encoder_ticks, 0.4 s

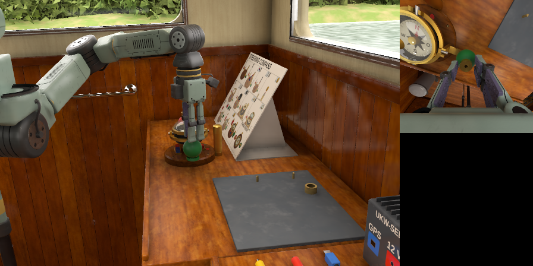R joints -65 111 75 111 65 96 -65, 650 30 940, 0 0 -100, 26 -97 0, 35. Torso joints 578. Base. Camera 437 -937 1266, 22 92 -32, 97 -25 -4
1313,3313,2899,3312,2783,3136,1303,35,578,0,0,2048

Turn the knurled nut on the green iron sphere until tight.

1311,3318,2902,3313,2781,3130,775,35,578,0,0,2048
